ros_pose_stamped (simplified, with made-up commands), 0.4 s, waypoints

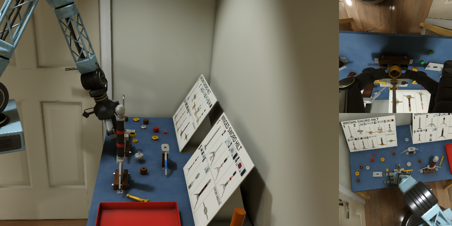R 568 46 84, 32 -8 -94, 37 93 4, 45, tips 0 -35 157, 30 122 160, 0 33 161, -30 122 159. Camera 113 -1361 791, 42 82 -37, 90 -44 4
pose: {position: {x: 0.5678, y: 0.0460, z: 0.0844}, orientation: {x: 0.188, y: 0.968, z: -0.011, w: 0.166}}
gripper: {position: 0.0450}
thumb: {thumb_x: 0.0000, thumb_y: -0.0353, thumb_z: 0.1575}
index: {index_x: 0.0303, index_y: 0.1216, index_z: 0.1599}
middle: {middle_x: 0.0000, middle_y: 0.0330, middle_z: 0.1606}
ring: {ring_x: -0.0303, ring_y: 0.1219, ring_z: 0.1589}

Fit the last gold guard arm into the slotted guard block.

pose: {position: {x: 0.5667, y: 0.0461, z: 0.0873}, orientation: {x: 0.188, y: 0.968, z: -0.011, w: 0.166}}
thumb: {thumb_x: 0.0000, thumb_y: -0.0356, thumb_z: 0.1579}
index: {index_x: 0.0303, index_y: 0.1243, index_z: 0.1579}
middle: {middle_x: 0.0000, middle_y: 0.0330, middle_z: 0.1596}
ring: {ring_x: -0.0303, ring_y: 0.1239, ring_z: 0.1575}
